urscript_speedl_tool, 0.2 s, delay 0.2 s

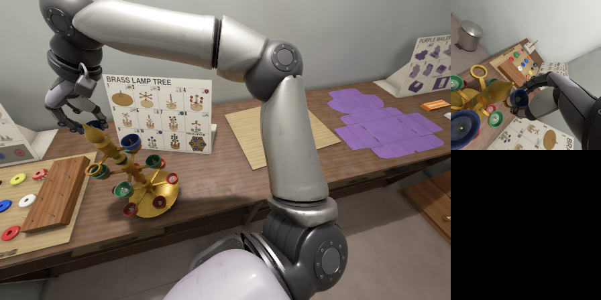R -301 241 242, 1 100 0, -98 0 -21, 34, tips 13 15 104, 20 61 106, 5 61 106, -8 36 47. Base. Head -31 54. Camera 557, 0 81 59, 100 0 0

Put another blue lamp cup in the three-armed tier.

speedl(in_tool([0.002, -0.001, 0.039, 0.00, 0.00, 0.00]), a=5)
rq_move(196)
set_thumb([0.000, 0.000, 0.000])
set_index([0.000, 0.000, 0.000])
set_middle([0.000, 0.000, 0.000])
set_ring([0.000, 0.000, 0.000])
set_base([0.000, 0.000, 0.00])
set_head([0.00, 0.00])
